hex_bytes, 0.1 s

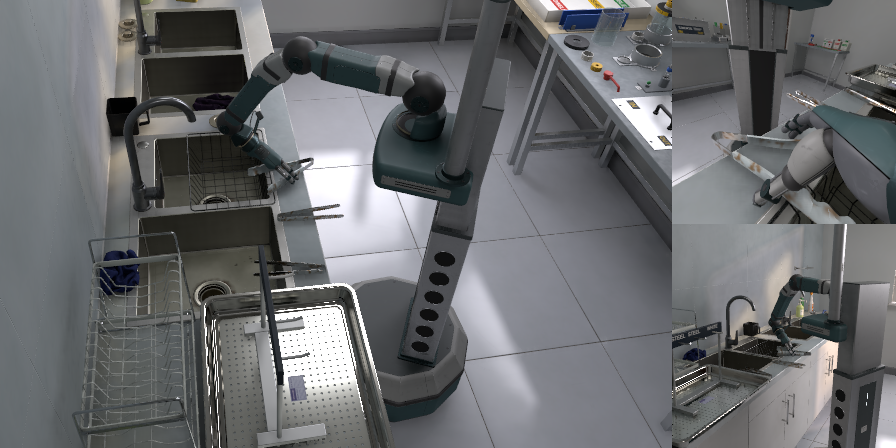R -78 1352 1575, 43 84 34, 61 0 -79, 92, tips 15 -7 124, 24 100 125, 6 100 125. Base. Camera 1376, 5 71 70, 100 -7 0

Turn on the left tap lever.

81C8007D58008008000A7800800800800800800800800800800800800
